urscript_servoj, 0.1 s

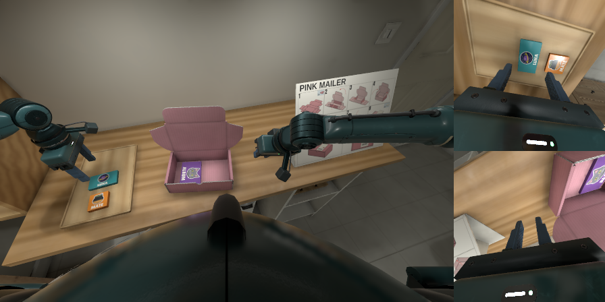R joints 89 47 -107 123 55 -57 81, 445 -113 114, 41 25 -88, -16 97 20, 26. L joints 77 80 -89 101 85 -78 127, 404 441 98, 0 1 -100, -96 -27 -1, 70. Torso joints 469. Base. Head 0 50. Camera 107 0 533, 64 0 -77, 0 -100 0
servoj([1.5575, 0.8200, -1.8714, 2.1416, 0.9656, -0.9961, 1.4064]) # right
rq_move(195) # right
servoj([1.3376, 1.3914, -1.5549, 1.7664, 1.4789, -1.3680, 2.2253]) # left
rq_move(94) # left
set_torso([0.469])
set_base([0.000, 0.000, 0.0000])
set_head([-0.0008, 0.8717])

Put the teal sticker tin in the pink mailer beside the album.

servoj([1.3334, 1.3961, -1.5503, 1.7464, 1.4777, -1.3633, 2.2611]) # left
set_base([0.000, 0.000, -0.0004])
set_head([0.0017, 0.8692])
